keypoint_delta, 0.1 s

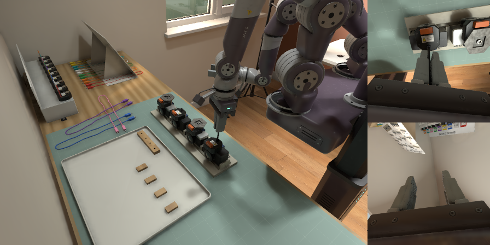R 129 465 971, -95 1 31, -31 1 -95, 50. L 120 496 607, 0 100 0, -28 0 96, 8. Base. Camera 657, 0 62 79, 100 0 0

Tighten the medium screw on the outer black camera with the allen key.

R500500500 L501495501498500489501500508 B500500500
